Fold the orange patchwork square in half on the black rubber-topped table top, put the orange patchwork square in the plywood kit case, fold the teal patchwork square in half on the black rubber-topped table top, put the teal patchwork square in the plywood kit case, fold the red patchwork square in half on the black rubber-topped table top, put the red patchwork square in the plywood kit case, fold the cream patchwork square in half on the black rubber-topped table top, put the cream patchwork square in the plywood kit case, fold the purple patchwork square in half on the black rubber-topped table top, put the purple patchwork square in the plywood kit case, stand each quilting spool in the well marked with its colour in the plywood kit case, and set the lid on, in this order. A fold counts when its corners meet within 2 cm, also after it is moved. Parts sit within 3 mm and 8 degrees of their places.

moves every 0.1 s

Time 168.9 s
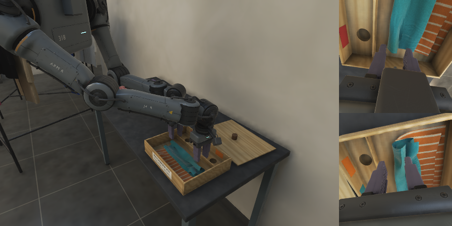C529 R533642413500600500417500445036e447567402 L508642450500600500416500445036e436588504

hold
hold
R500500500
R498501499500500500493 L498501499500500500492
R489503494 L490503494
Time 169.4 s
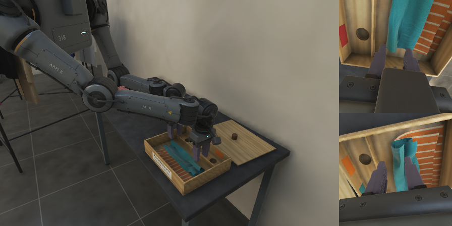C529 R533642412500600500417500445036e447568402 L508642450500600500416500445036e436588504

R480506489500500500485 L481506489500500500485
R475508486 L476508486
R476507488 L478507487
R487504493 L488503493
L496501498
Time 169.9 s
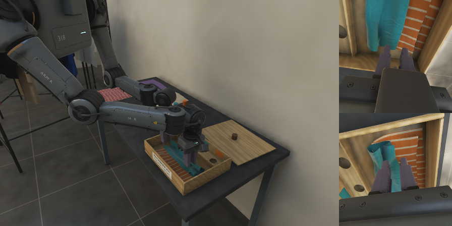C529 R522645407500600500417500445021e435578399 L498645444500600500416500445021e432590504

R501499500500500500492 L500500500500500501492
R493502496 L493502496
R482506491 L483506490
R479515489 L480514488
R484523491 L485522491
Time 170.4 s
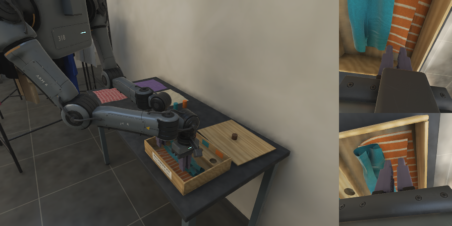C529 R516649403500600500417500445013e430581398 L492650440499600500416500445013e429590503

R492522494 L493521495
R498515498 L498516498
R500511500e500500500 L500512500
R501511500 L500511500
R500509500 L500509500e500501502
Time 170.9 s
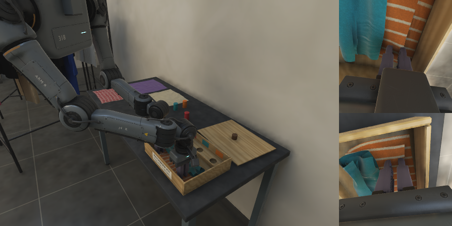C529 R515658402500600500417500445013e428582396 L490658439499600500416500445013e427590501

R500506499 L500506500e500501503
R501504500 L501504501
R500504501 L500504500
R499503499 L499503498
R499502498 L499502497
